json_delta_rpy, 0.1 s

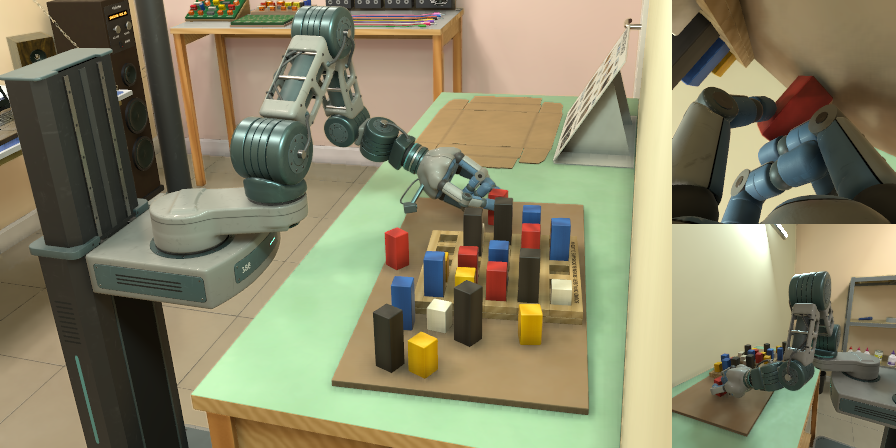R 566 300 915, 92 -10 -38, 11 99 0, 27, tips 0 -23 158, -16 0 128, 0 23 158, 22 0 96. Base. Camera 803 -1115 1536, -34 84 -42, 94 35 -7

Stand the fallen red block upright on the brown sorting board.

{"arm": {"position": {"x": 0.0, "y": -0.2, "z": -0.5}, "grip": 0.07}}
